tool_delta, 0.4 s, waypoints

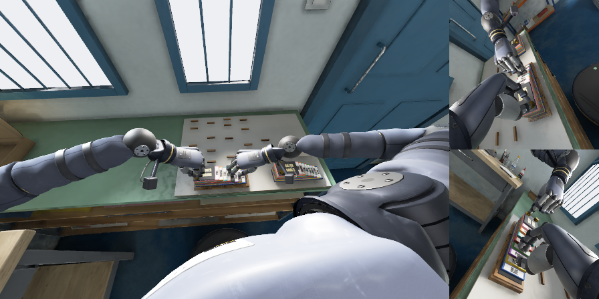R 47 536 259, -34 94 -2, -94 -34 -6, 16, tips 15 32 124, 24 62 125, 6 62 125, -10 40 66, -21 39 59. L -102 487 235, 1 100 1, -98 1 -21, 0, tips 15 -40 124, 21 -54 124, 7 -44 69, -10 -41 63, -21 -40 57. Base. Head -23 55. Camera 598, 0 82 58, 100 0 0

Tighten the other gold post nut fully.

R499498505501500500501t500500501i500500500m500503502r500500500l500500500 L501501505500501500506t490509500i504493501m500500499r500500500l500500500 B500500500
